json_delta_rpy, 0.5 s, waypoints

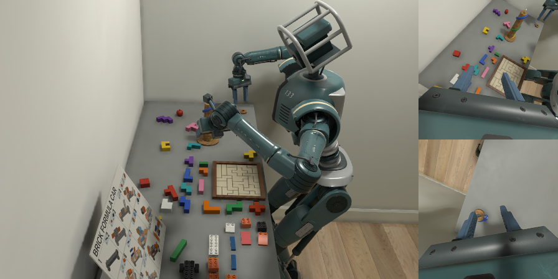R 259 -493 90, -10 14 -98, 80 59 0, 52. L 418 235 306, 24 -66 -71, -94 -34 0, 62. Base. Camera 425 1712 1135, -1 -87 -50, -100 -1 3

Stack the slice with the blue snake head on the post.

{"right": {"position": {"x": -21.9, "y": -42.8, "z": -41.6}, "rotation": {"roll": 0.0, "pitch": -0.1, "yaw": 27.4}}, "left": {"position": {"x": 0.1, "y": 0.0, "z": -0.1}}}
